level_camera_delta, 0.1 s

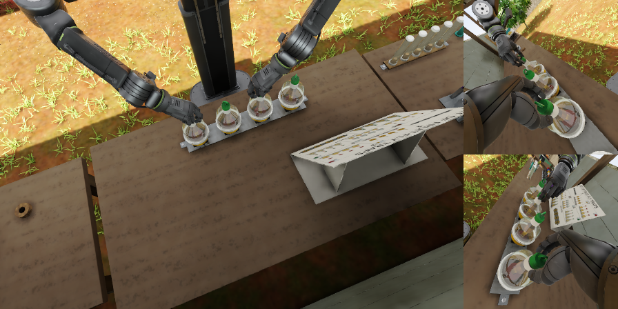R -195 687 411, -3 100 0, 100 3 -3, 34, tips 13 16 104, 20 62 105, 5 63 105, -9 34 53, -18 33 49. L 41 684 500, 1 100 0, 95 -1 32, 33, tips 12 -16 105, 20 -62 105, 5 -62 106, -8 -35 53, -18 -34 47. Base. Camera 841, -8 92 38, 100 8 0

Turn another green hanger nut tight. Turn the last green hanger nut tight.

R502499501500431498499t500500500i500499500m500500500r500500502l500500501 L500501500500468500501t500500500i500499501m500500500r500500502l500501500 B500500500
